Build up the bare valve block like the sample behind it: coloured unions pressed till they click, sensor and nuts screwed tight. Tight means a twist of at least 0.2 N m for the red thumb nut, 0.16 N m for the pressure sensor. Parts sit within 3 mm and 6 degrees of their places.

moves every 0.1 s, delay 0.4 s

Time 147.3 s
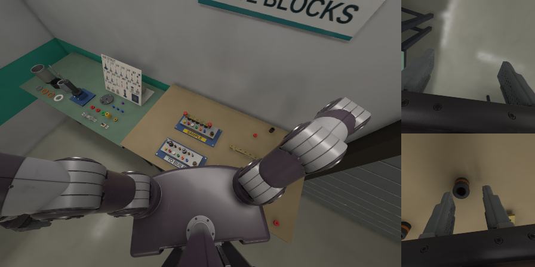C562 R622705322500600500452500412042e600585304 L381644252500600501463500407094e429536256

R502521504
R501516501
hold
R499500499
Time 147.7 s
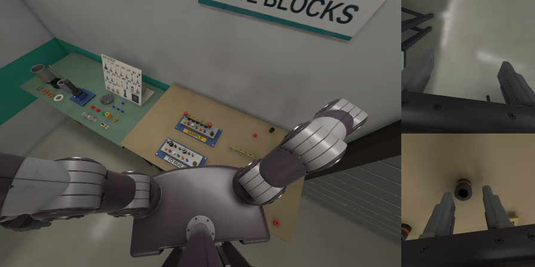C562 R623707323500600500452500412042e601588306 L381644252500600501463501407094e429536257

R499499499
hold
R500499500500500500460
R500499500500500500460
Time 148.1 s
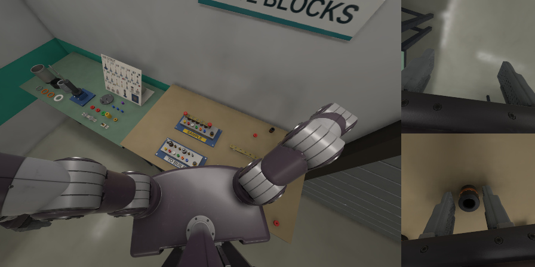C562 R624715325500600500452500412042e602594307 L381643252500600501463500407094e428536256

R500500500500500500462
hold
R500498500
R500495500
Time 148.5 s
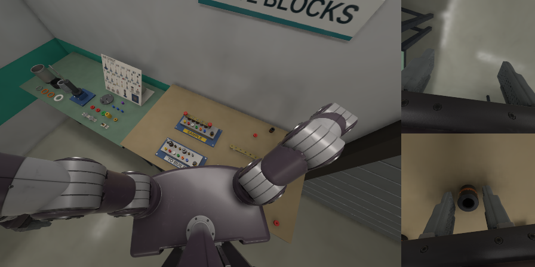C562 R624715325500600500452500412042e602594307 L381644252500600501463500407094e429536257

R493488501
R479479503
R462477505
R446482507
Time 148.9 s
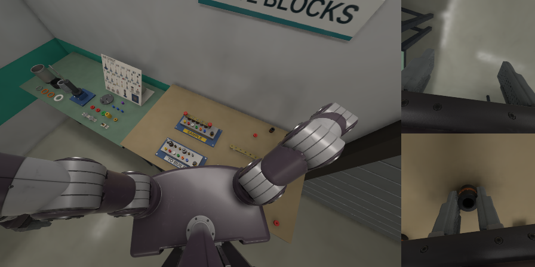C562 R624714325500600500452500412027e602594307 L381644252500600501463500407094e429536256

R436488508
R434491508
R433492508
R434493507
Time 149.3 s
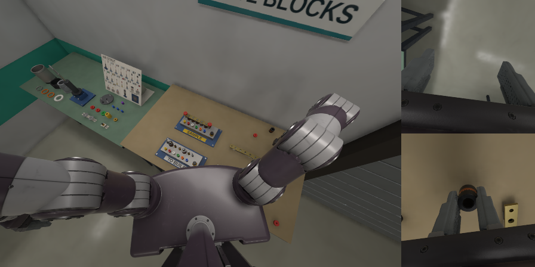C562 R612706327501600500452501412027e595585309 L381643252500600501463500407094e428536257

R433493506
R432492505
R433493504
R433493504
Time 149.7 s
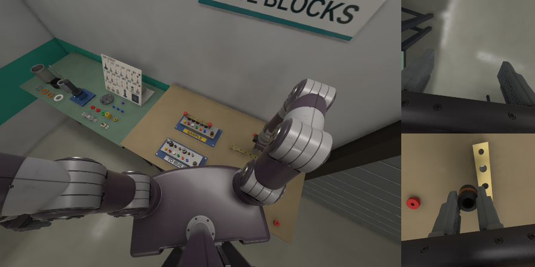C562 R583702330502600500452501412027e578578315 L381644252500600500463500407094e429536256

R433493504
R433493503
R433493502
R433493502
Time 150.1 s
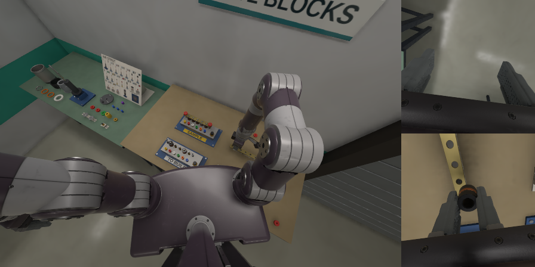C562 R554699332501600500452501412027e556574318 L381644252500600500463500407094e429536256

R432493502
R433493501
R433492501
R432492500
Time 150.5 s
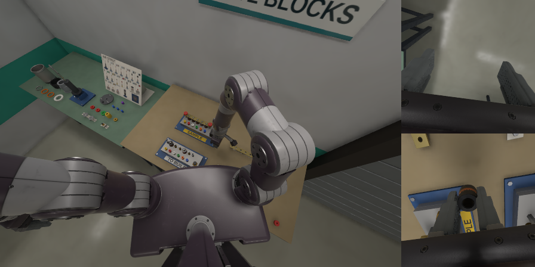C562 R524696334502600500452501412027e534572316 L382644252500600500463500407094e429536256

R434494499
R437496499
R447500499
R464506499
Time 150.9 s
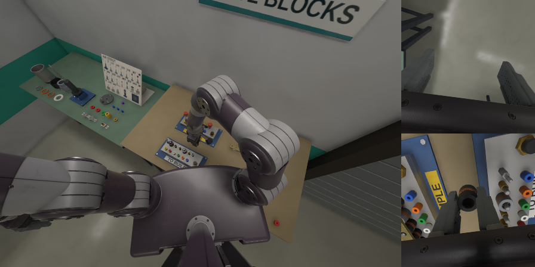C562 R495693334502600500452501412027e516573311 L382644252500600500463500407094e429536256

R481507500
R493503500
hold
hold
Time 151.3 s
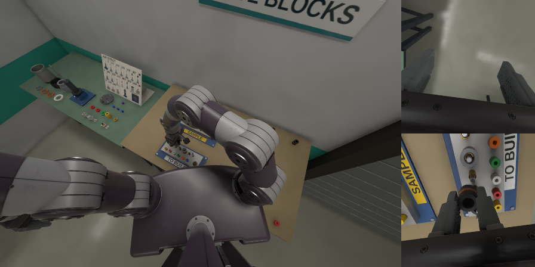C562 R470692333501600500452501412027e503578308 L382644252500600501463500407094e430536256

hold
R501501500
R502503500
R502506500
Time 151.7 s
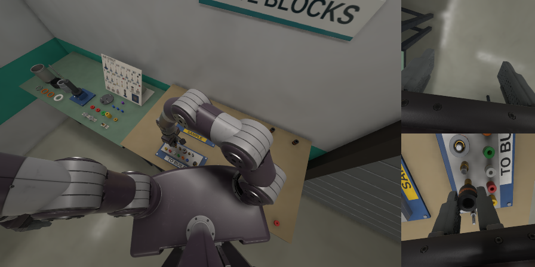C562 R466694333500600500452500412027e500581308 L382644252500600501463500407094e430536256

R501508500
R501508500
R501509500
R501510499
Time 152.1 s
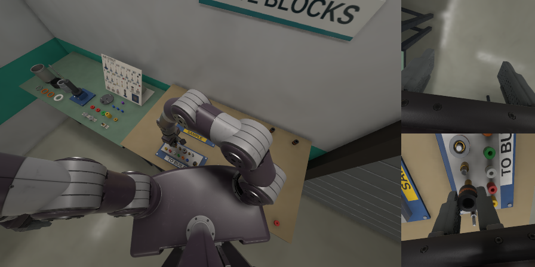C562 R467695333500600500452500412027e500581308 L382644252500600501463501407094e430536256

R501510499
R501512500
R500514500
R500508500
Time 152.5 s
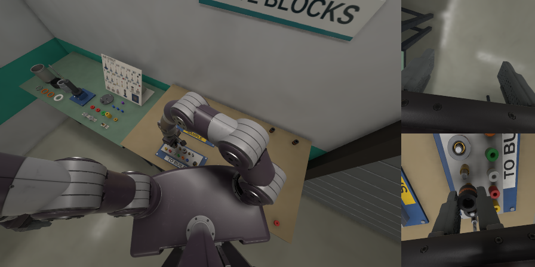C562 R467699333500600500452500412027e499585309 L382644252500600501463500407094e430536256

R501502500
hold
hold
R501500499500500500515
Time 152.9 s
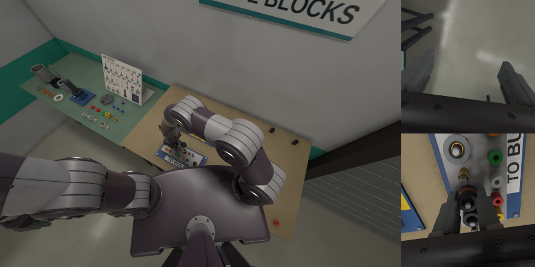C562 R466705333501600500452500412027e497589310 L382644252500600501463500407094e430536256

hold
hold
R501499500
R501494500
R501484500
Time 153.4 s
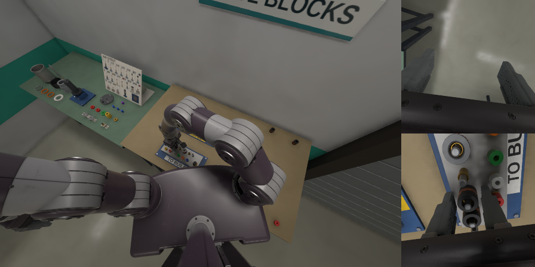C562 R466705334500600500452500412038e497590310 L382644252500600501463501407094e430536256

R512477502
R532476505
R549482509
R561492511
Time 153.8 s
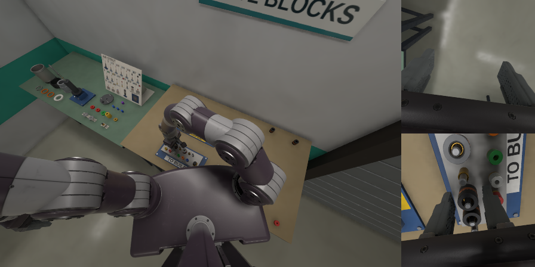C562 R466703333500600500452500412042e498589310 L382644252500600501463500407094e430536256

R565499512
R566502512
R566503512
R567503512
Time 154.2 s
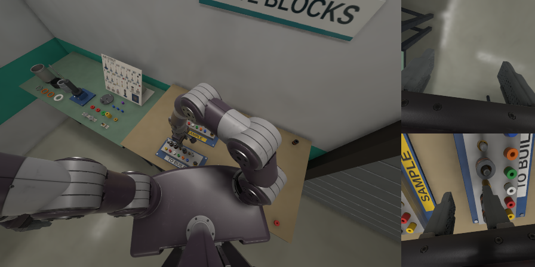C562 R479695336500600500452500412042e506579311 L382644252500600501463501407094e430536257

R568503512
R567503512
R567504512
R567504512
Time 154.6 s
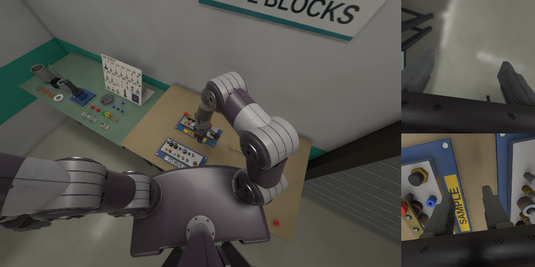C562 R510696343499600500452499412042e522575318 L382644252500600501463501407094e429536256

R566503512
R567503513
R567503513
R568503512
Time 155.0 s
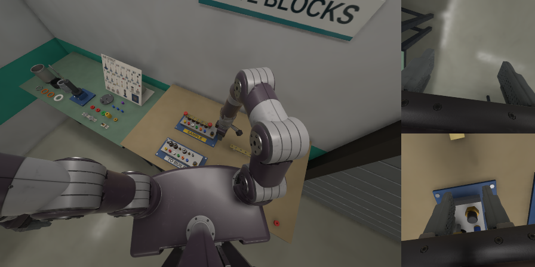C562 R539697348499600500452499412042e541575323 L381644252500600501463501407094e429536256

R568503512
R566503512
R566503513
R567503513
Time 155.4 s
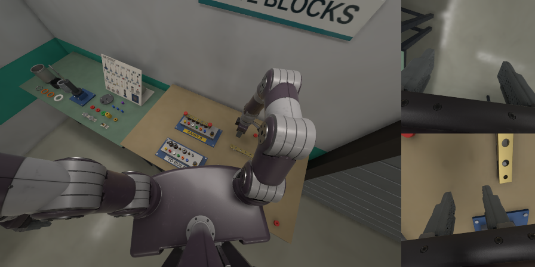C562 R568699354499600500452499412042e561578326 L381644252500600501463501407094e429536256

R565504512
R563506512
R552509509
R534512506
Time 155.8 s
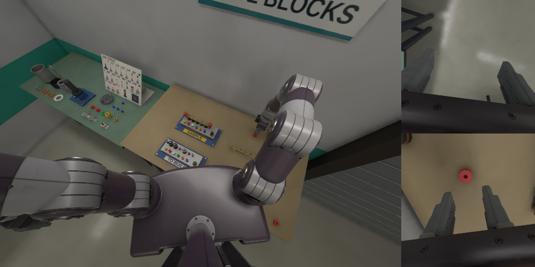C562 R597700360499600500452499412042e578584326 L381644252500600501463501407094e429536256

R519510503
hold
R501500500
hold
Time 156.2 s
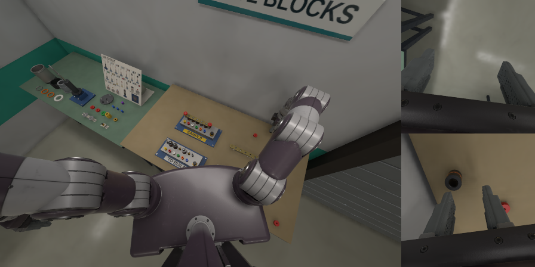C562 R621703365499600500452499412042e592595326 L381643252500600501463501407094e428536256

hold
R501509505
R501518509
R501520507
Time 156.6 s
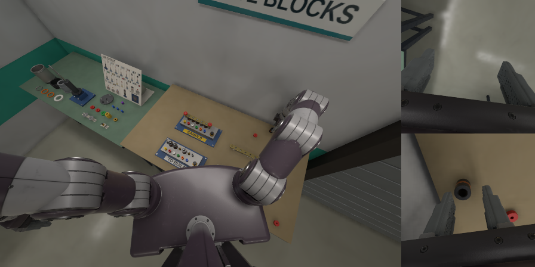C562 R624705366500600500452500412042e595599326 L381644252500600501463500407094e429536256

R500519502
R500511499
hold
hold
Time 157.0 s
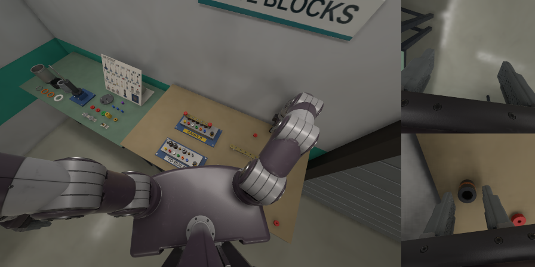C562 R624711368500600500452500412042e595604327 L381644252500600501463500407094e429536256

hold
hold
hold
R500499500500500500460
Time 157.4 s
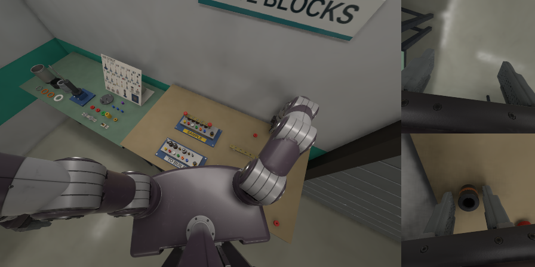C562 R624715368500600500452500412042e595609328 L381644252500600500463500407094e429536256

R500499500500500500460
R500499499500500500470
hold
R500498499
R500495500
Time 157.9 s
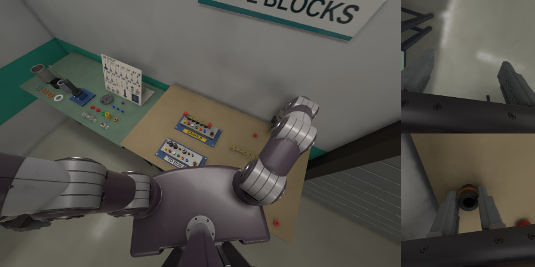C562 R624715368500600500452500412026e595609328 L381644252500600500463500407094e429536256

R493488498
R480478494
R464475491
R447480487e472465497
R437486484
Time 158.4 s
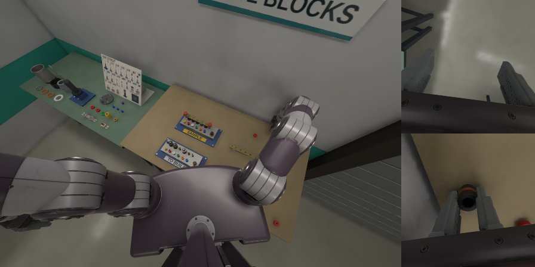C562 R624714368500600500452500412026e595609328 L381644252500600500463500407094e429536256

R435489483
R435491483
R435491483
R435491483
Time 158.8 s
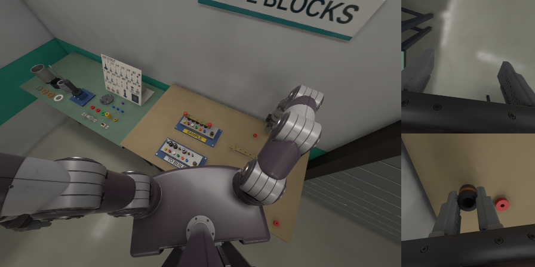C562 R609706365501600500452501412026e586594327 L381644252500600500463500407094e428536256

R435491483
R435491483
R435492483
R435492483
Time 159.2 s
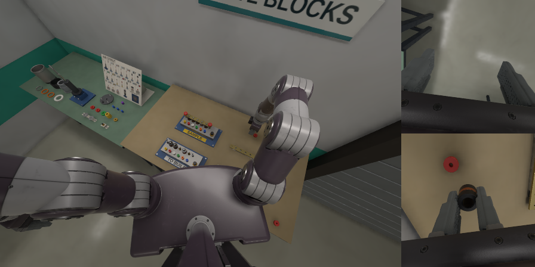C562 R585702358501600500452501412026e570583326 L381644252500600500463500407094e429536256

R436491484
R436491484
R436491484
R435491484
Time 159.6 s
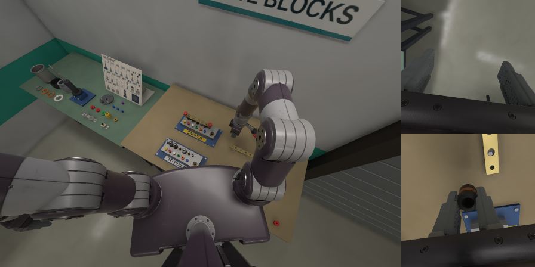C562 R553698350502600500452501412026e552576324 L381644252500600500463500407094e429536256

R435491483
R435492483
R435492484
R436493484
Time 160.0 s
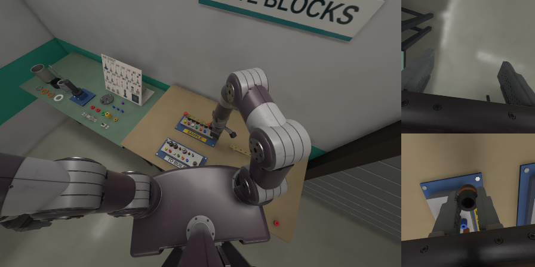C562 R524694343502600501452501412026e533572318 L382644252500600500463500407094e429536256

R439497485
R451504488
R469511492
R484511496
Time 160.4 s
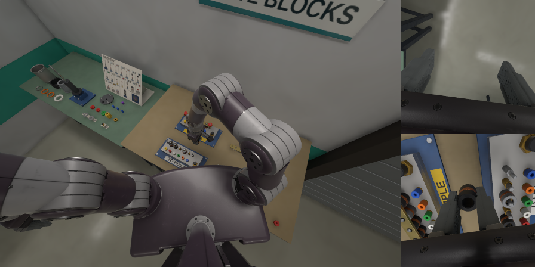C562 R496691335501600501452501412026e516571311 L382644252500600500463500407094e429536256

R495506499
hold
hold
hold
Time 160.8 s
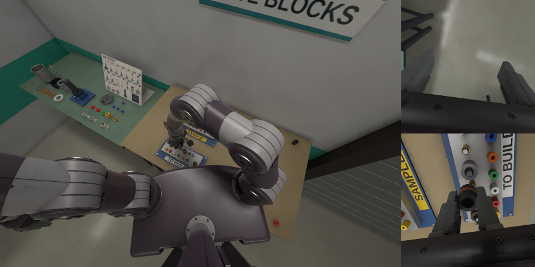C562 R475692330501600500452500412026e504576307 L382644252500600501463500407094e430536257

R501501500
R501503500
R502505500
R502507500
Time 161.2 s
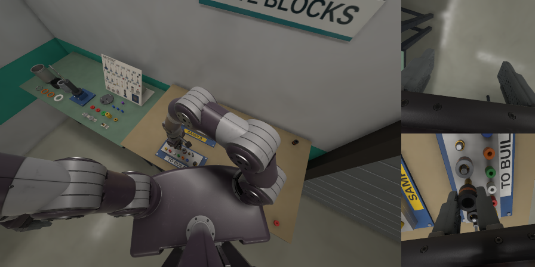C562 R473694330500600500452500412026e503578307 L382644252500600501463500407094e429536256

R501509499
R501509499
R501510500
R500510500
